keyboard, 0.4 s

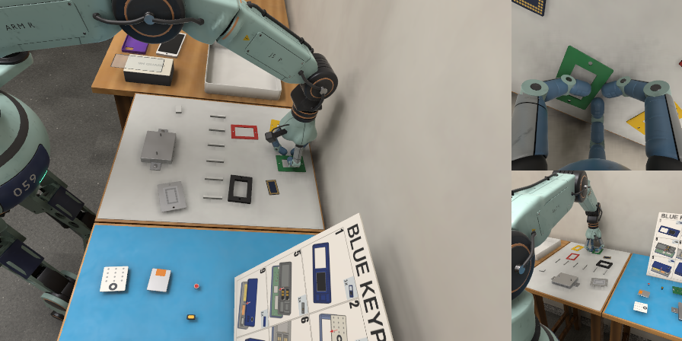R 186 639 576, 0 100 -1, -9 1 100, 15, tips 0 -17 132, 12 8 132, -13 8 132. Base. Camera 638, 12 77 63, 99 -15 0

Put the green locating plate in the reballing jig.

> r26 x4
